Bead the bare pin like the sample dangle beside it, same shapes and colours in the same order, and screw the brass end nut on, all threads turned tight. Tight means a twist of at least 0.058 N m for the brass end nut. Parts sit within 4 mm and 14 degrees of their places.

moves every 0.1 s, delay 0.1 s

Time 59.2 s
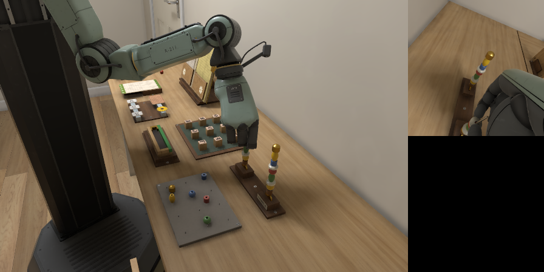C533 R523604410514596522508521403004t522538629i524570630m508553581r487550572e428566450

Rt501500503i499504507m500500501
Rt501486515i496521518m500500502r500499502
Rt494466520i495542519m500500503r500499504
Rt496455515i497544511m500500507r500499506
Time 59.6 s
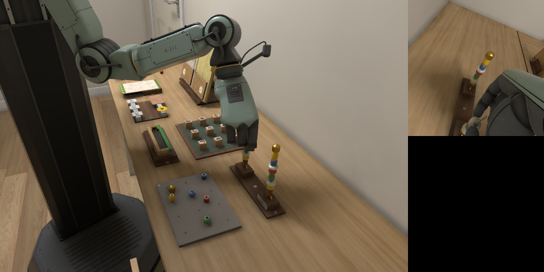C533 R523604410514596522508521403017t523531638i521583644m508553583r487550573e428566450

Rt498463505r500499506
Rt501481499i501512498
Rt500492498i500507498
hold
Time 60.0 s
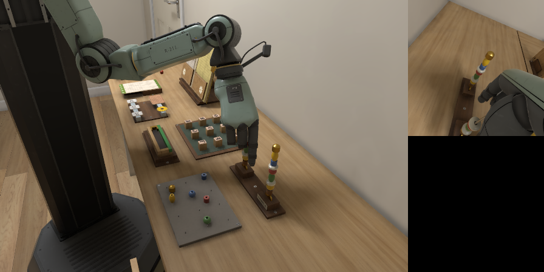C533 R523604410514596522508521403078t520489648i520620650m508553589r487548580e428566450

hold
Rt500499500
R498499500t500503501i500498501
R492497500t500507501i500495501
